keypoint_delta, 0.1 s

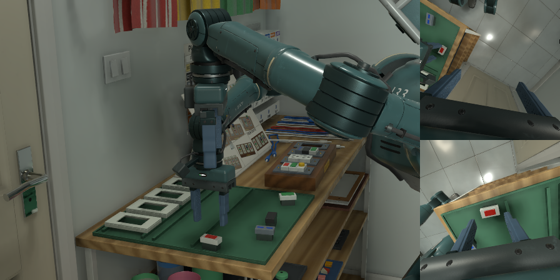R -13 496 1201, 1 100 -1, -88 2 48, 56. L -2 274 963, 0 100 0, -9 0 -100, 110. Base. Camera 1396, -1 26 97, 100 3 0

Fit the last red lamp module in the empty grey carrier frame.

R500508498498501503498500502 L500500500 B500500500
